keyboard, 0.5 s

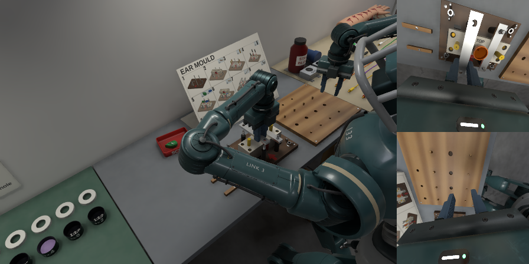R 421 615 842, 0 100 0, 82 0 -58, 38. L 141 645 661, 1 100 0, 80 -1 61, 19. Base. Camera 751, -7 67 73, 99 10 0

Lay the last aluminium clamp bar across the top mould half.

L> d1 f9 w1 x19
